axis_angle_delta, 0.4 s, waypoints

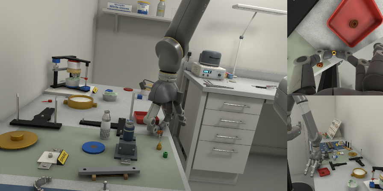R 443 -235 865, 0 -1 -100, -34 -94 1, 7, tips 0 -19 158, 30 117 163, 0 11 160, -30 119 162. Camera 293 502 1181, 28 -92 -26, -94 -32 13

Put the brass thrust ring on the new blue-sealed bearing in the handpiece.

position: 0.0 0.0 0.2; rotation: -0.96 0.26 -0.07 0.6; gripper: 0.0; thumb: 0.0 0.6 -0.2; index: 0.0 -0.8 0.6; middle: 0.0 -0.9 -0.5; ring: 0.0 -1.0 0.8
